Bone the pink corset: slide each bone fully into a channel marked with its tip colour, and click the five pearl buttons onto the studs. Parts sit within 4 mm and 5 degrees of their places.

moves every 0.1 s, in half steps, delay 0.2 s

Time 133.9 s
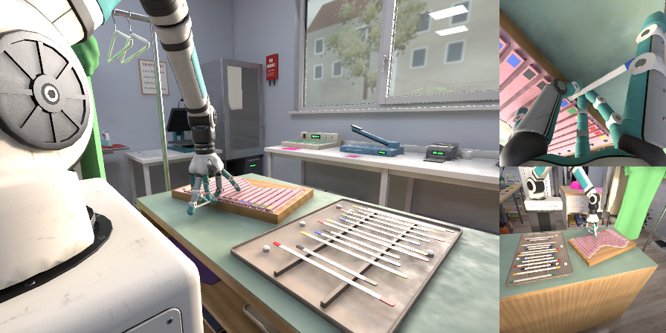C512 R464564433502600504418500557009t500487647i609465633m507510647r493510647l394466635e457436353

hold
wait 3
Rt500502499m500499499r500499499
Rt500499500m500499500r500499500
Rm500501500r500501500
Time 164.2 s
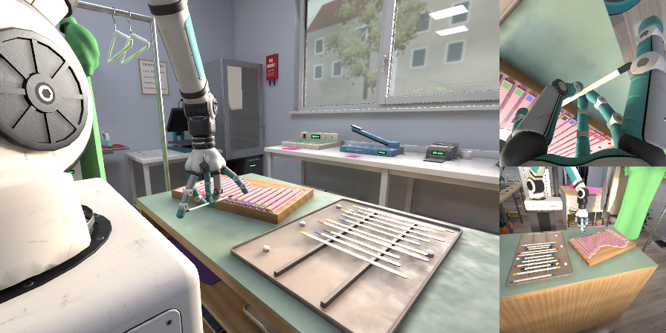C512 R465559413502600502424501566010t500488647i606466635m508511647r492511647l395466635e457424339

R482504512502486501500
R491502504
R496500501
hold
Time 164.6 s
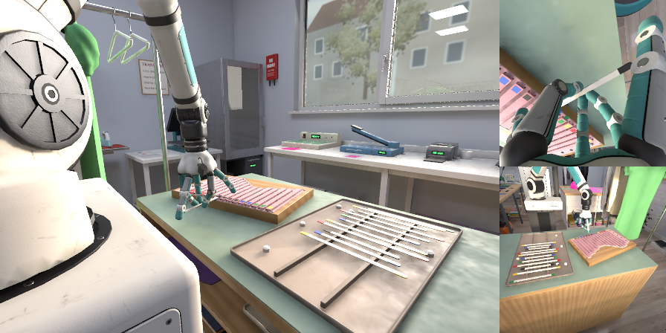C512 R461561416502600503417500556010t500488647i606466635m508511647r492511647l395466635e455426342

hold
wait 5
R501504498498500501500
R500512500497500503500
R500518500
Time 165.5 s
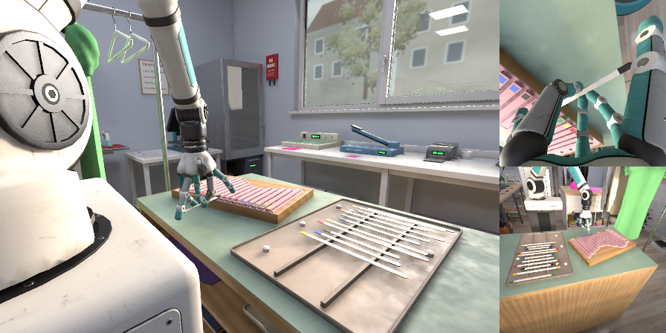C512 R460561416502600503418500557010t500488647i606466635m508511647r492511647l395466635e455426343

R502520501
R505512503
R510502511
R515496521
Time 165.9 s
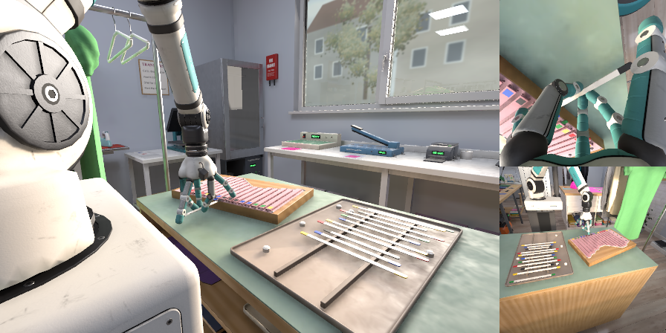C512 R461565417501600501418500557010t500488647i606466635m508511647r492511647l395466635e456429346

R520496526501502498500
R525496531502502499500
R526496536502500499500
R523496531
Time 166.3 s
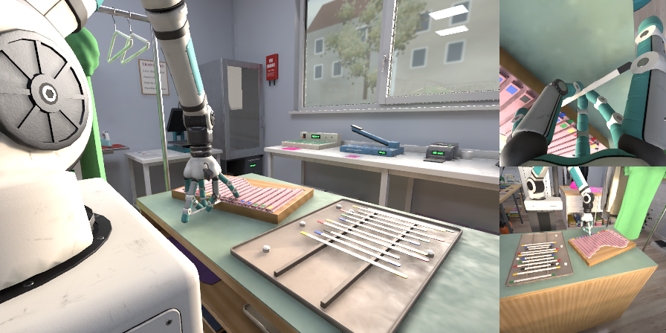C512 R464565422501600502418500557010t500488647i606466635m508511647r492511647l395466635e457431348

R519498523
R512496516502500499500
R507498506
hold
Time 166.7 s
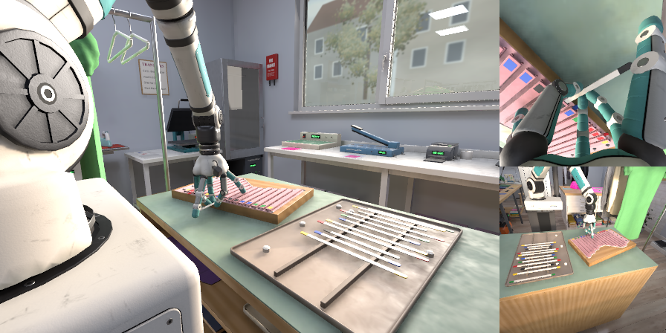C512 R469565429502600502418500557010t500488647i606466635m508511647r492511647l395466635e459434351

R501498498
hold
hold
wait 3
Rt500501499r500499500
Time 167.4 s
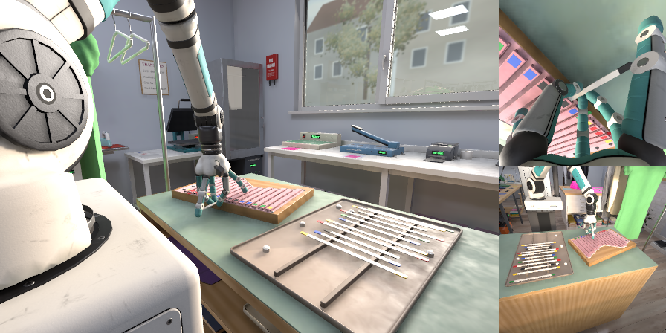C512 R470565430502600503418500557010t500488647i606466635m508511647r492511647l395466635e459434351

R499496498t500501500m500499500r500499500
Rt500499500m500501500r500501500
Rm501501500r500501500
Rt500499500m501501500r499501500
Rt500499500m501502500r499501500
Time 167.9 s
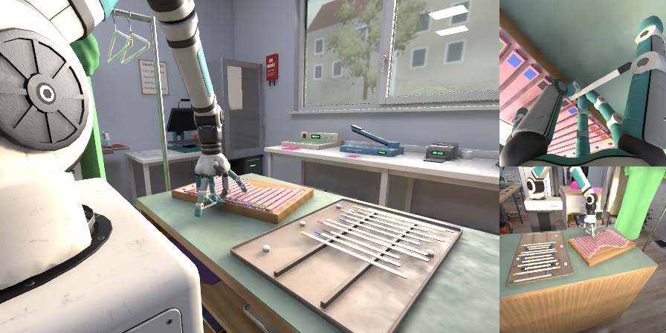C512 R469564430502600503418500557012t500486647i606466635m508512647r492512647l395466635e459434351

Rt500497500m502502500r498502500
Ri503499498m501502500l497499498
Rm501501500r499501500
hold
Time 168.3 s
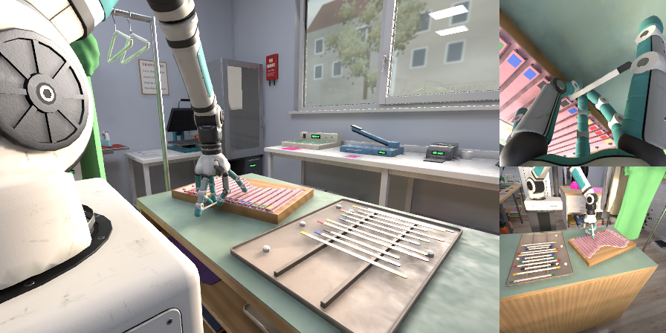C512 R469564430502600503418500557016t500484647i607466635m510513647r491513647l394465634e459434351

R496492491
R489482479
R478478459i501499499l498500499
R470486439i503499497l497499498
R465494427l497499498
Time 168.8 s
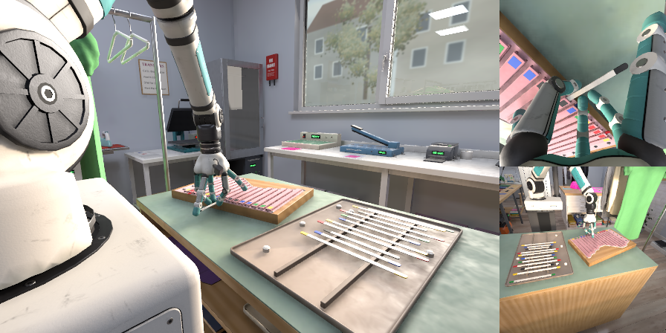C512 R468562427502600503418500557017t500483647i609465633m510514647r491513647l391465633e458431348

R462498422501498498500i503499497l498499498
R465500427
R471500437
R482506458i504499496
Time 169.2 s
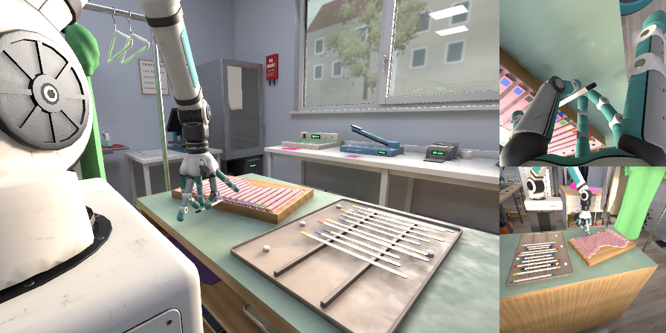C512 R460562412503600504417500556017t500483647i610464632m510514647r491513647l389464630e454424339

R491518479500500500500i503499497
R505522505
R520512528i503499497
R536500551
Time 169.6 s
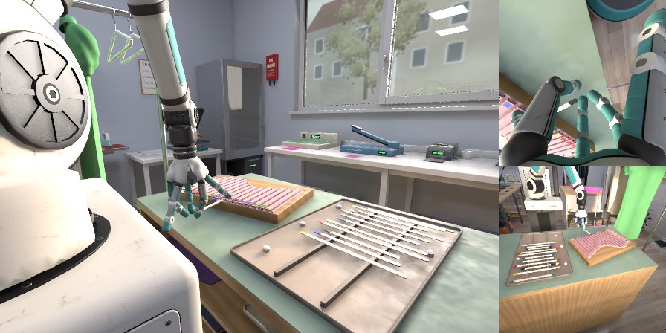C512 R457564405503600504417500556017t500483647i611464631m510514647r491513647l389464631e453423338

R550496569
R553496574
R547496566
R535496548502500501500
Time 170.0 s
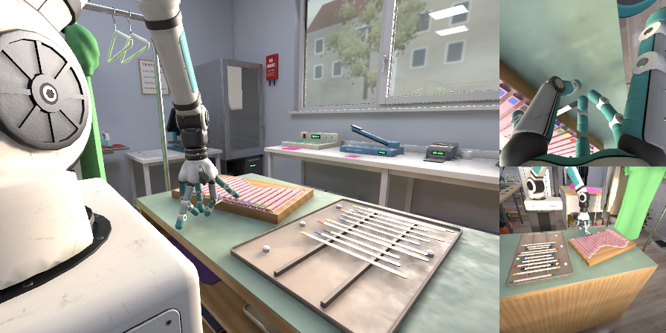C512 R465565417503600504417500556017t500483647i612464630m510514647r491513647l389464631e458429346

R525496531
R512498516
R505498505
hold
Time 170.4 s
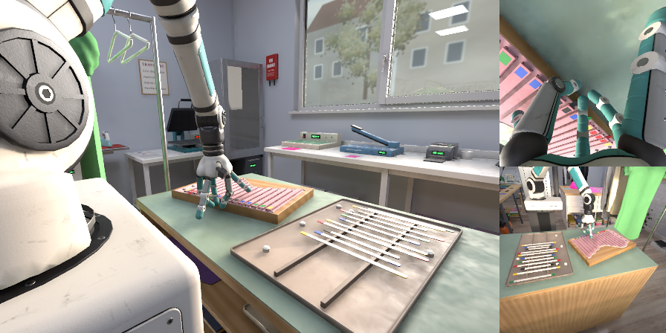C512 R472565427502600504417500556017t500483647i612464630m510514647r491513647l389464631e460433350

hold
Rr497500500
R498486493
R493466488r496500501
R501456480500506500500
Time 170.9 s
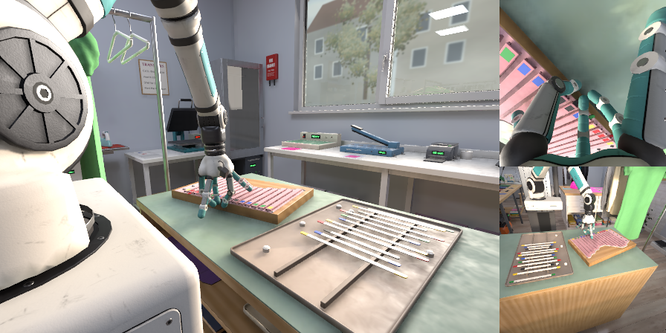C512 R472565427503600504417500556017t500483647i612464630m510514647r492513646l389464631e460433349

R521458474500518500500r500501500
R541470469500530500500r501500500
R552484468500534500500
R557496465500536500500
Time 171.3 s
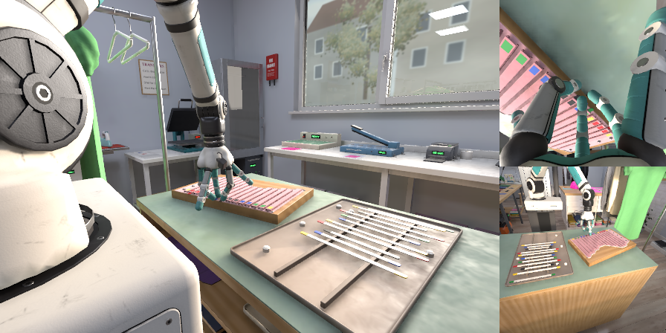C512 R475557424503600504423500563018t500483647i612464630m510514647r490513647l389464631e461427343

R556498467500538500500
R557498465498538499500
R557498465498538499500
R557498465501538498500
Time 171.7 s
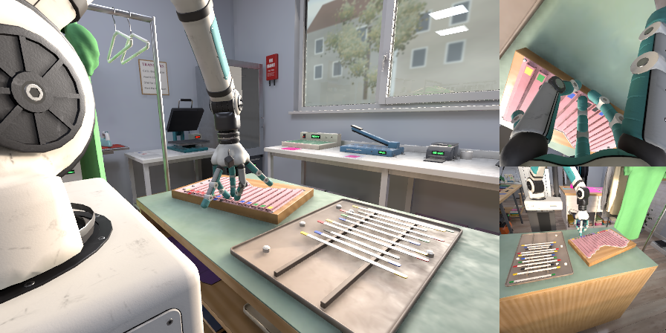C512 R487556417504600503443499582018t500483647i612464630m510514647r490513647l389464631e466426340

R555496465501538498500
R555496465500538500500
R557498465500538500500
R557500465500536500500
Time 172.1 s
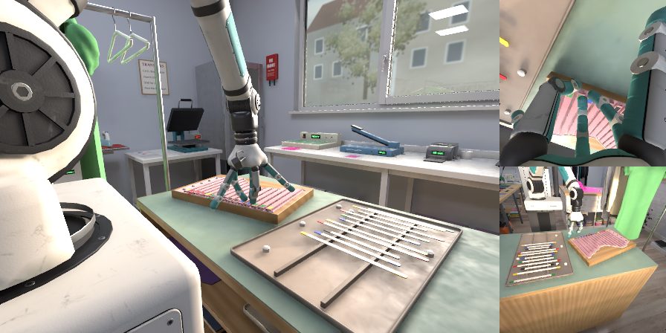C512 R499556410505600502468500595018t500483647i612464630m510514647r490513647l389464631e470425337

R557498465500536500500
R557498465500538500500
R557498465499538498500
R555498465499538498500
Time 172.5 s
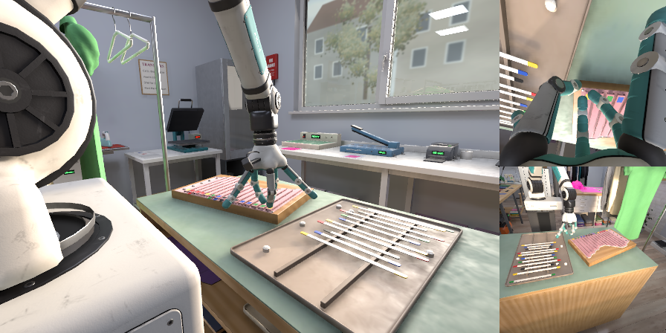C512 R511556403504600501495500600018t500483647i612464630m510514647r490513647l389464631e475424334

R555498465500538500500
R557498465500538500500
R557498465500538500500
R556498467501536498500
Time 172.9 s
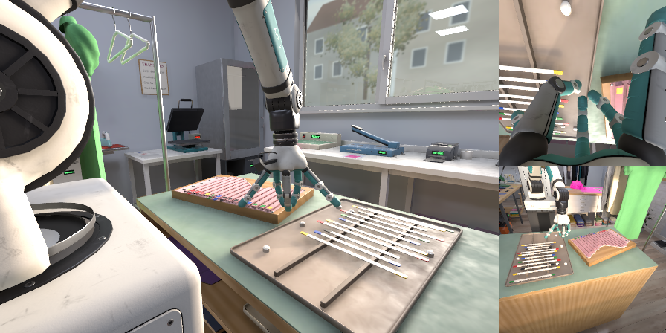C512 R523556396505600499523500597018t500483647i612464630m510514647r490513647l389464631e480425332

R557496465501536498500
R557496465500538500500
R557498465500538500500
R556498467500536500500
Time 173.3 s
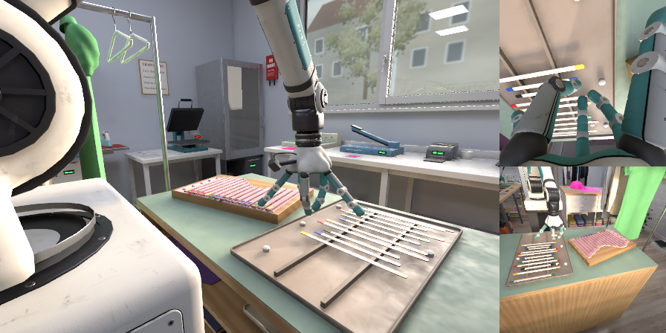C512 R535556389504600498549500587018t500483647i612464630m510514647r490513647l389464631e486426330

R552498466500536500500
R544498472500530500500
R530498481499522498500
R518498488499514498500
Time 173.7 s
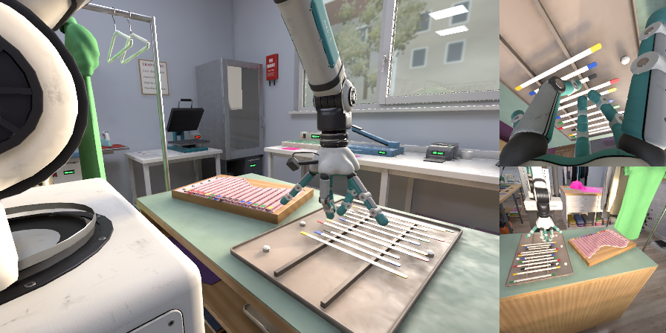C512 R547556382503600497571500571018t500483647i612464630m510514647r490513647l389464631e491428328

R508498492
R506498493
hold
hold
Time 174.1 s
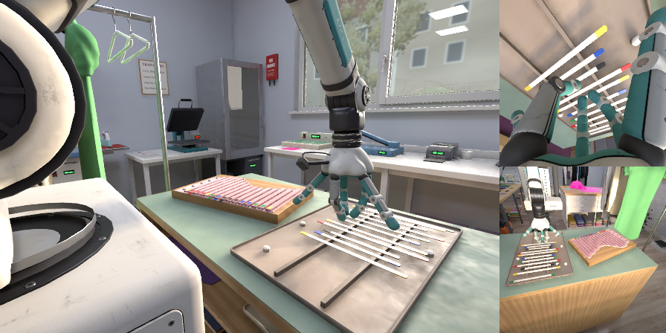C512 R550556380503600496576500565018t500483647i612464630m510514647r490513647l389464631e492428328

hold
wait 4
R491510479
R482522458
R474534440
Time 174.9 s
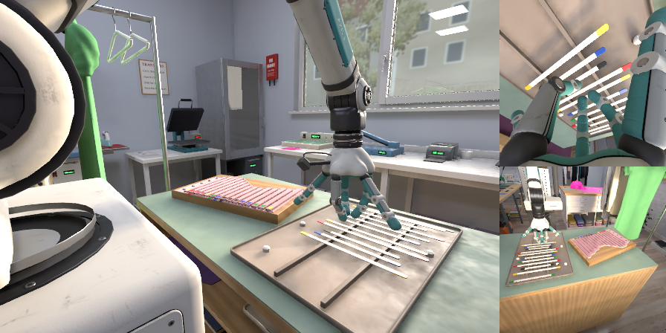C512 R550556379504600496576500565018t500483647i612464630m510514647r490513647l389464631e492428327

R471540435502502501500
R478544449
R487540470
R492528483
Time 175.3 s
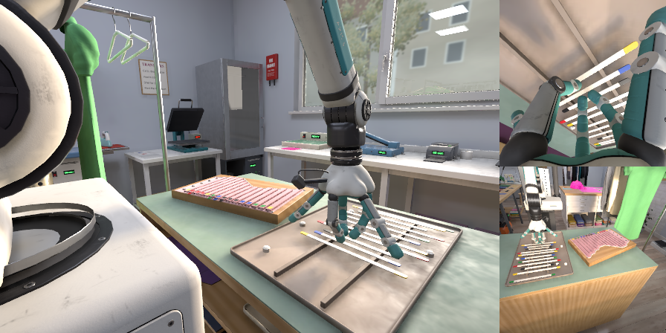C512 R545565367503600497577500564018t500483647i612464630m510514647r490513647l389464631e492426324

R494514490
R495504495
hold
hold
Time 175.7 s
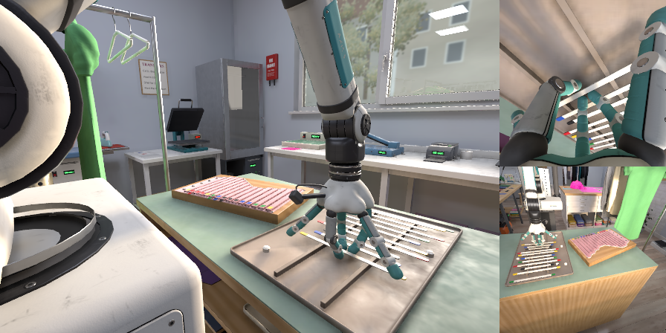C512 R544569365503600496577500564018t500483647i612464630m510514647r490513647l389464631e493427325

hold
Rt500505500i501500499m497496500r503497500
Rt500506500m496495500r503496500
Rt500506499m496495499r503496499
Rm496494499r504495499
Rt500504498i501499499m498497498r502498499l499500499
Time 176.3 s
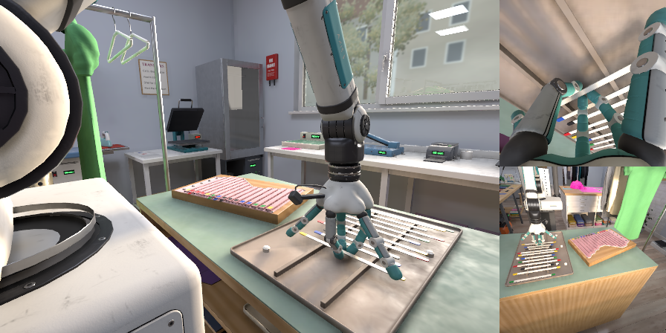C512 R544569365503600496577500564011t500487648i611464631m508511648r492511647l389464631e493427325

Ri500499500l501500500
Ri499500500l501500501
Ri499501501r501498498
Ri499501501l499500499
Ri497501503
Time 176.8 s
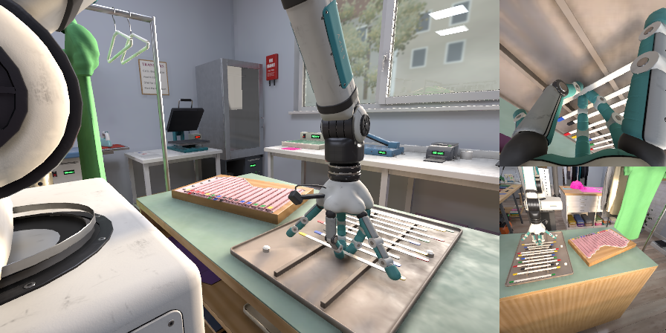C512 R544569365503600496577500564009t500487648i609464632m507510647r493510647l392465633e493427325

R501486498
R499462498i498500501m499497499l502501502
R484446506500492500500i501500499l503501502
R460446521500482500500
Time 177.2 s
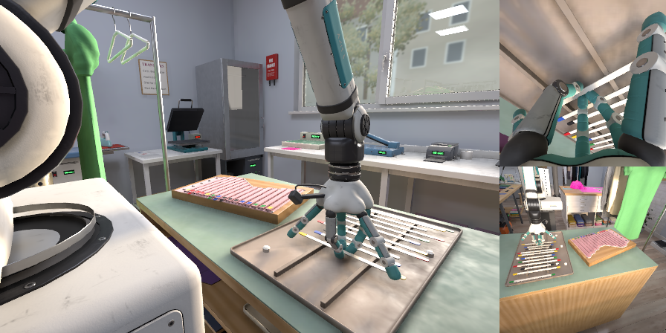C512 R544567365503600496577500564009t500487648i607465634m507510647r492510647l391465633e492426324

R436460533500472500500m499497498l501500500
R421478542500466500500l501500500
R414492546499464502500
R413498548499462502500
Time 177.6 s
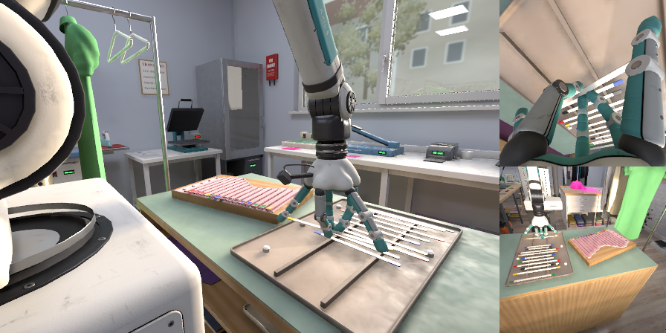C512 R534558371504600497566500575009t500487648i606466636m508510647r493510647l394466635e482420322

R414500546501462502500
R412500545501462502500
R412498545502462501500
R413496548502462501500
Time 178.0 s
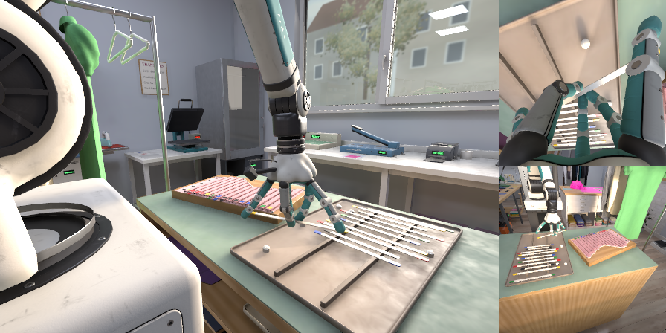C512 R515558381504600498543500590009t500487648i606466635m508510647r493510647l395466635e475419326

R414498546501462502500
R414498546499462502500
R414498546499462502500
R411498547501462502500m499498499r500498499
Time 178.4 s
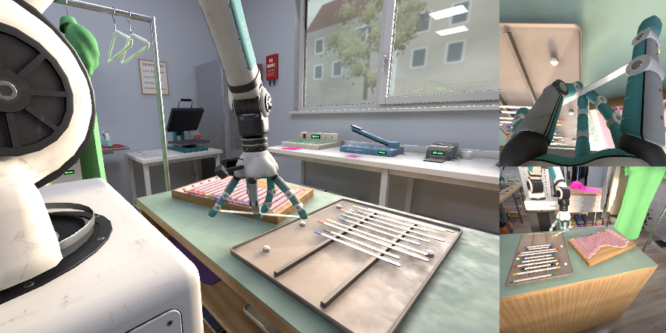C512 R497558392505600499516500599009t500487648i606466635m508510647r493510647l395466635e467419329

R412498545501464502500
R412498545502464501500
R414498546502462501500
R414498546499462502500
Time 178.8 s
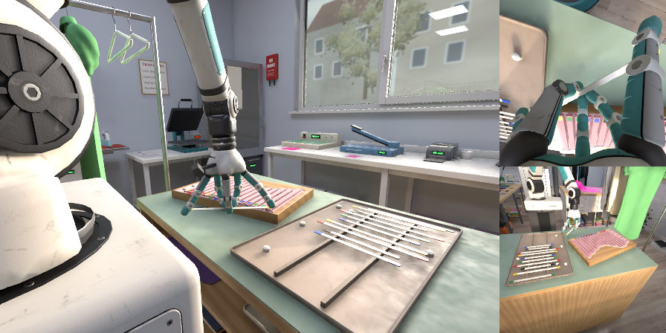C512 R478558402504600500488500599010t500487648i606466635m508510647r492510647l395466635e460421334

R414498546499462502500
R413498548501462502500
R412498545501462502500
R412496545501462502500
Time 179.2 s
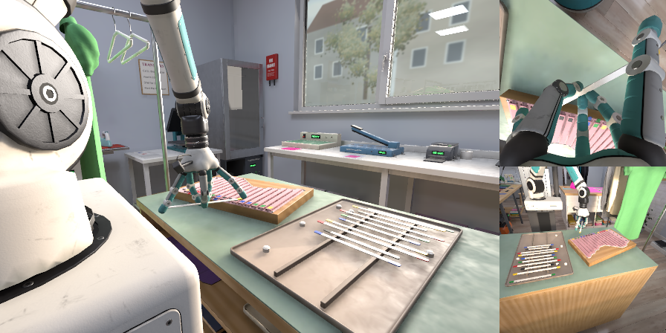C512 R459558413504600501461501592010t500487648i606466635m508510647r492510647l395466635e453424340

R413498548499462502500
R413498548500462500500
R416502546502464501500
R419504543501464502500
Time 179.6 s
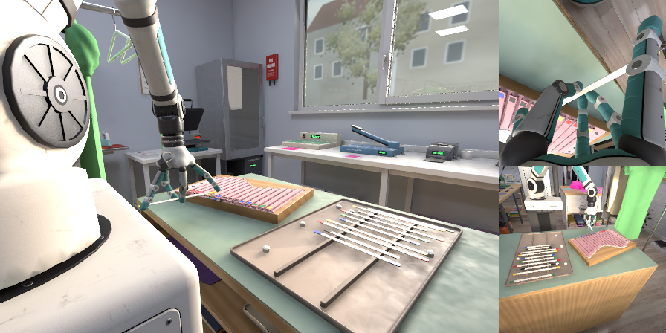C512 R441558423503600501437501577010t500487648i606466635m508510647r492510647l395466635e445429346

R431508536499470502500
R450510524500478500500
R472508513502486501500
R486504507
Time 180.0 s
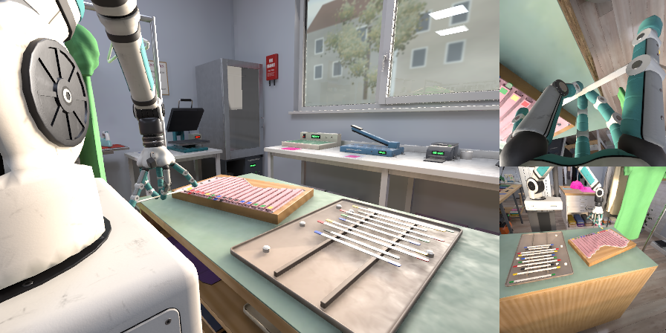C512 R424559432502600502420501560010t500487648i606466635m508510647r492510647l395466635e439435351

hold
hold
hold
hold
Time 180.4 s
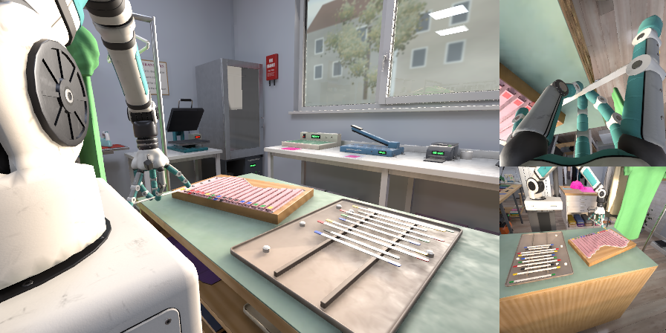C512 R421560434502600503418500557010t500487648i606466635m508510647r492510647l395466635e438436352

R499498498
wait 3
R502502501
R503510503500498500500
R504516501
R502516499
R501514496
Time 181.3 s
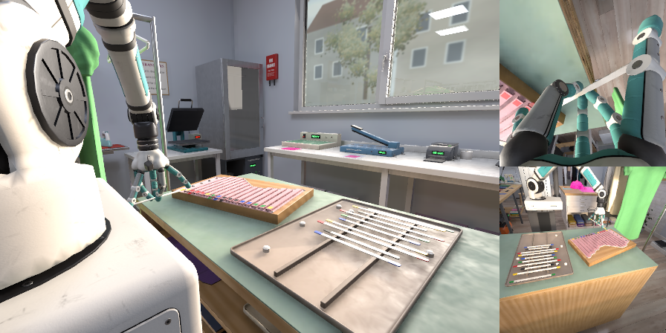C512 R422562434502600502417500556010t500487648i606466635m508510647r492510647l395466635e438438353

R499510498
R499504498
R501500498
hold
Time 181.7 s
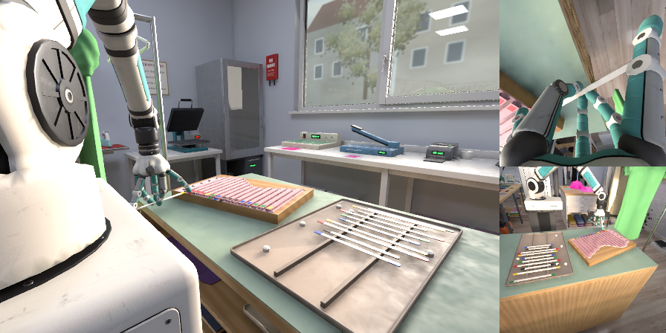C512 R422565434502600502417500556010t500487648i607466635m508510647r492510647l395466635e438439354

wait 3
R502496501
R505496505
R512496511
R519496523502498501500
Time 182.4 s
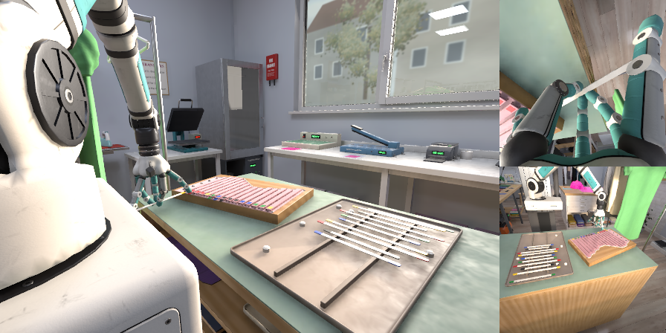C512 R422565435502600503417500556010t500487648i607466635m508510647r492510647l395466635e438439355

R527494538502498499500
R536496551502500499500
R543496559
R540498554
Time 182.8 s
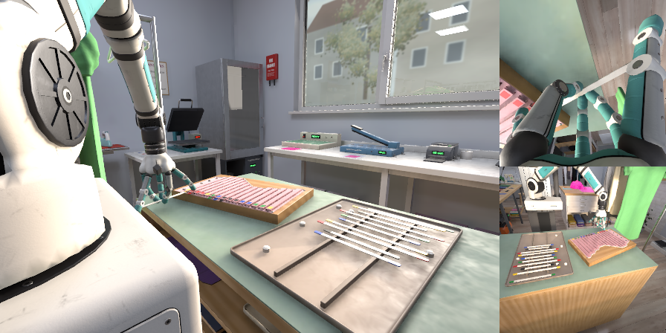C512 R427564441502600503417500555010t500487648i607466635m508510647r492510647l395466635e440443358

R530498543
R519498523502500499500
R508496510
hold
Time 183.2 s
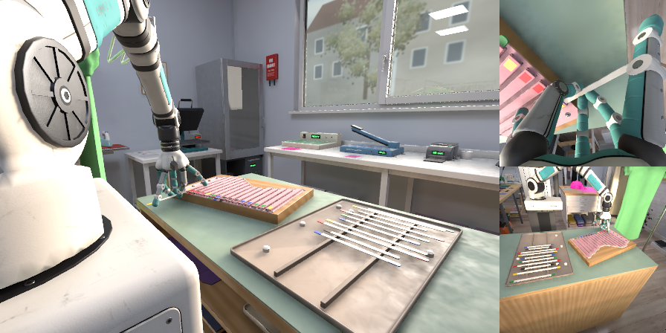C512 R434565453502600504417500555010t500487648i607466635m508510647r492510647l395466635e443449363

hold
hold
hold
hold
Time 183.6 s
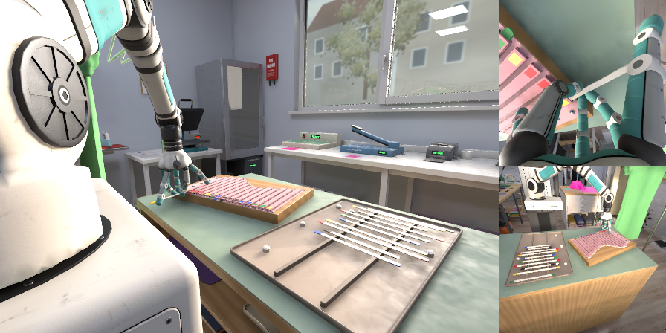C512 R435564453503600504417500555010t500487648i607466635m508510647r492510647l395466635e443449363

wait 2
Rt500502499i501500499m499499500r500499500
Rt500501500i501500500m500499500r500499500
Rt500499500m501500500r500501500
Ri501500499m501501500r499501500
